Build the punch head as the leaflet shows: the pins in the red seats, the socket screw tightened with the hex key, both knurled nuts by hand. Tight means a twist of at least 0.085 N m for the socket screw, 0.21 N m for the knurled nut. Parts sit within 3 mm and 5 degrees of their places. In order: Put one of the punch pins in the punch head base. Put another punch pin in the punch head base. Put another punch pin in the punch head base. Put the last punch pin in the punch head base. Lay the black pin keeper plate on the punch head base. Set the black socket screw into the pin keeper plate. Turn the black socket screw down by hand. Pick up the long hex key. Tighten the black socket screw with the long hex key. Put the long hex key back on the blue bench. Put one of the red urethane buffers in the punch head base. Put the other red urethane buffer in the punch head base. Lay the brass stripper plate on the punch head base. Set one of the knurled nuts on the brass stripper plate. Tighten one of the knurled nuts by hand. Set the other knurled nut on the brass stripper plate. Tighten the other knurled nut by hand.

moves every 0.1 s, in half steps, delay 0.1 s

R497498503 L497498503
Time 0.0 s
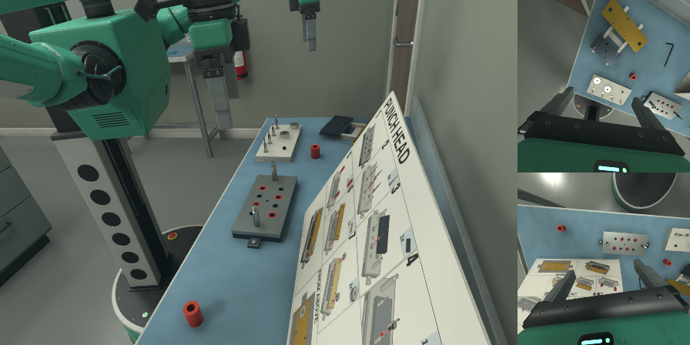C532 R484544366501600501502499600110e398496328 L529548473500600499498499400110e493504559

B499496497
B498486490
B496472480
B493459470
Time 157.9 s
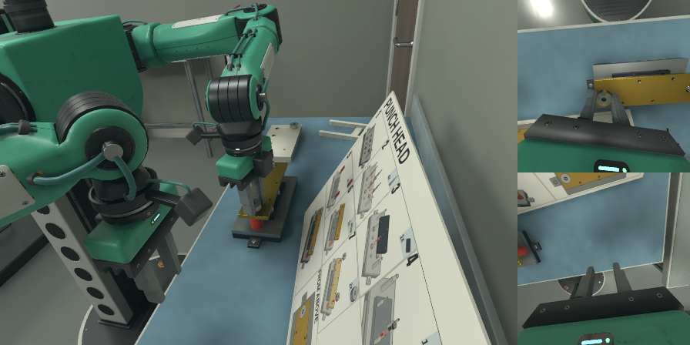C532 R459582317500600500473500404034e379535272 L486596368501600499559500581027e496532462

L496498502500616500500
L497498503500574500500e500504497
L497498503500528500500
hold
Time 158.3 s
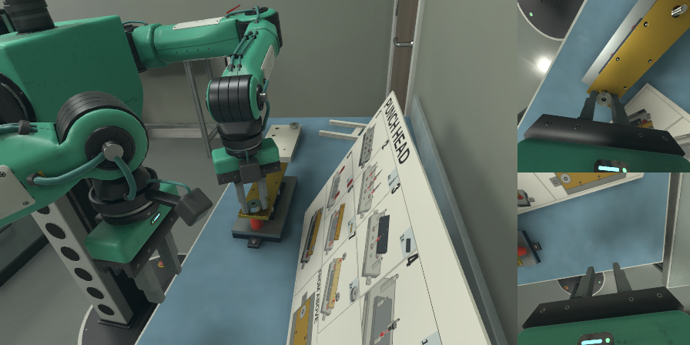C532 R459582318500600500473500404034e379535272 L486597368501600498598500521027e496533462

hold
L497498503500496500510
L497498503500486500507
L500498503500448500500
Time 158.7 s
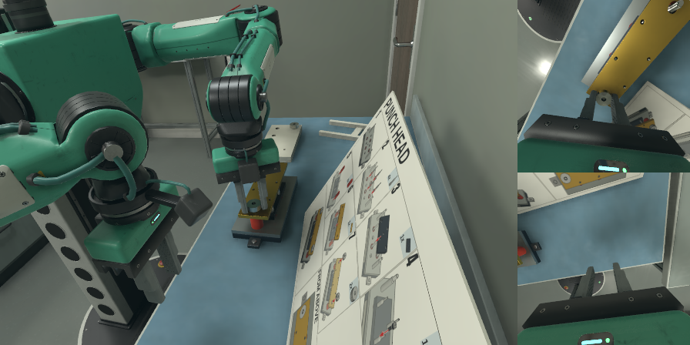C532 R459583318500600500473500404034e379535272 L486597368500600498599500517035e496532462

L500498503500408500500
L500498503500388500500e498494496
L500498503498384499500
L500496503498384499500
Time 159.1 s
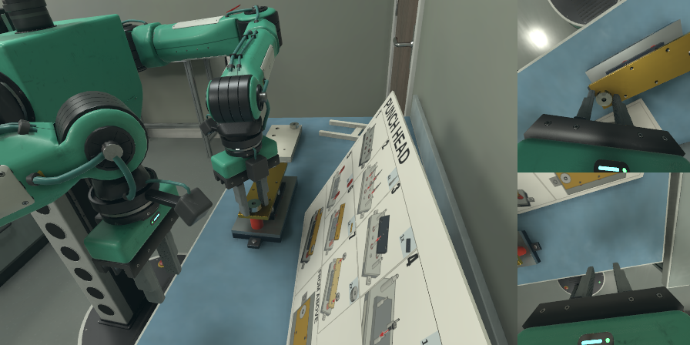C532 R459582318500600500473500404034e379535272 L486597368501600499575500566034e496532462

L497496503500384500500e498496496
L497498503500384500500
L497498503500384500500e498494496
L497498503500384500500
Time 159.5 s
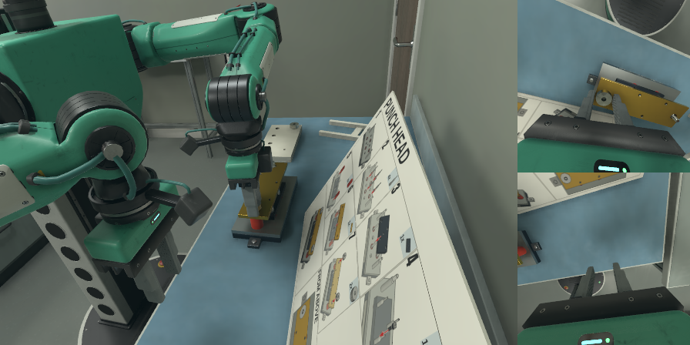C532 R459582318500600500473500404034e379535272 L486596368501600499500501600034e496531461

L499498504500384500500e498494496
L497500503500384500500
L497498503500384500500
L497496503499384502500e498492496
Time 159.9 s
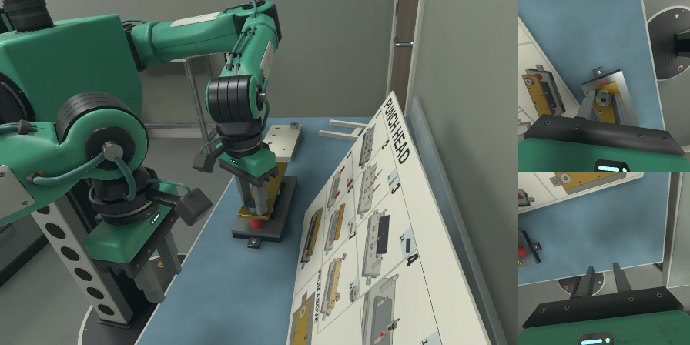C532 R459583318500600500473500404034e379535272 L486596369501600500425501566034e496530461

L497498503498384499500
L499496502498384499500
L497498500500384500500e498498496
L499498502499384502500
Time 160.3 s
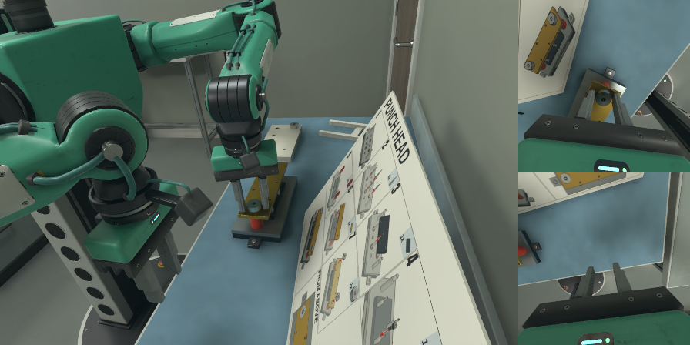C532 R459582318500600500473500404034e379535272 L486596369501600500400501499034e495528461

L497498503499384502500e498490499
L497498503500384500500
L499498502500384500500
L499498502500384500500e498494499
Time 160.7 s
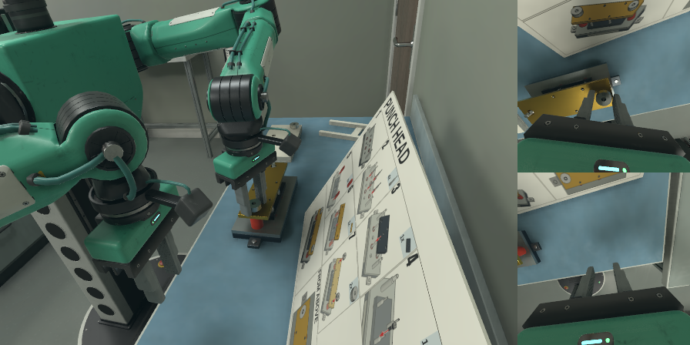C532 R459582318500600500473500404034e379535272 L486596369500600499443499418034e495526461

L500498503498384499500
L499496502498384499500e497486497
L499498502499388502500
L499498502499408502500
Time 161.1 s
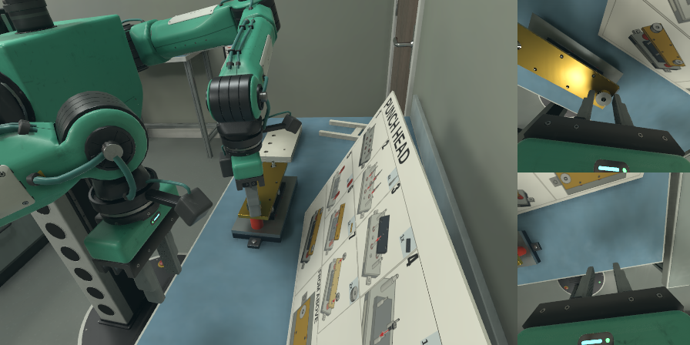C532 R459582318500600500473500404034e379535272 L486596368500600499523499403034e495524461

L500498503500434500483e498494496
L497498503498462499500
L497498503498490499500
L499498502500542500500
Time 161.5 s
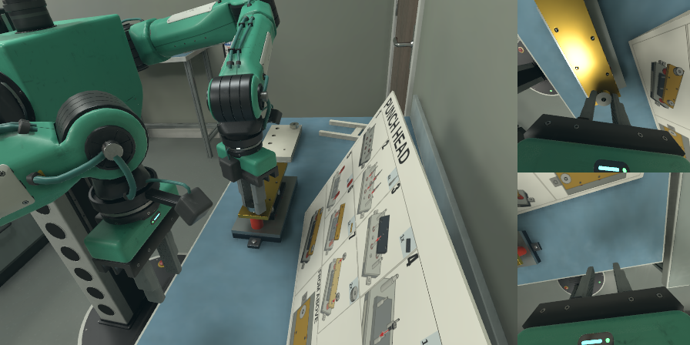C532 R459582318500600500473500404034e379535272 L486596368500600498568499426027e495522461

L499498502500592500500e501514498
L497498503500618500500
L497498503500624500500e501514498
L497498503500622500500
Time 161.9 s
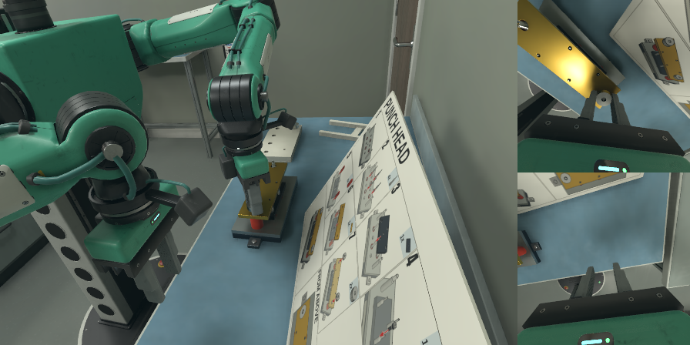C532 R459582318500600500473500404034e379535272 L486596369500600499521499402026e495524461

L497498503500622500500
L497498503500622500500e501516496
L497498503500622500500
L497498503500622500500e500510494
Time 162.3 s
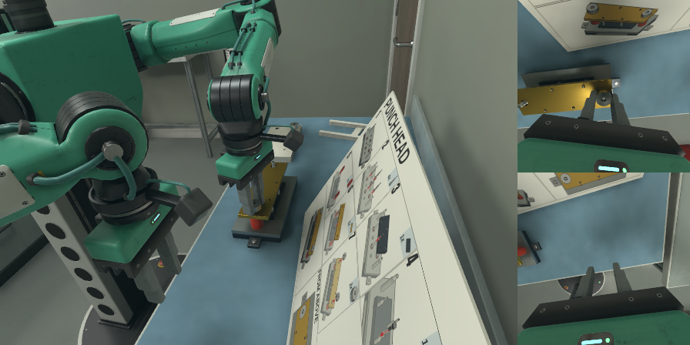C532 R459582318500600500473500404034e379535272 L486596369500600499438499422026e495527461

L497498503501622498500
L497498503501624498500e498504496
L499498502500624500500
L499498502500622500500
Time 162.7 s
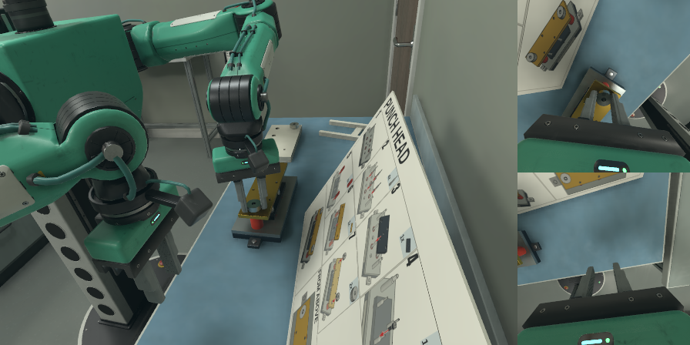C532 R459583318500600500473500404034e379535272 L486596369500600500400500499026e496528461

L499498502500622500500e500506497
L499498502500622500500
L499498502500622500500
L499498502500622500500e500508497
